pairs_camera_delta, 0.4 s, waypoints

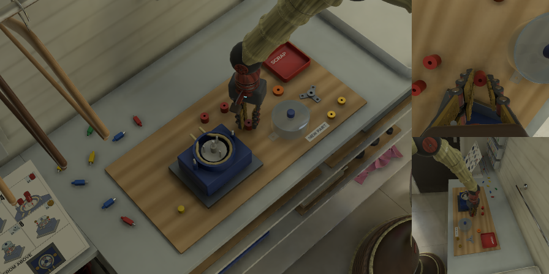R 120 -45 1824, 7 54 84, 93 28 -26, 22. Camera 1563, -7 -54 -84

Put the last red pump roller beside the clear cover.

position x=+1 y=+3 z=+4 grip=-6
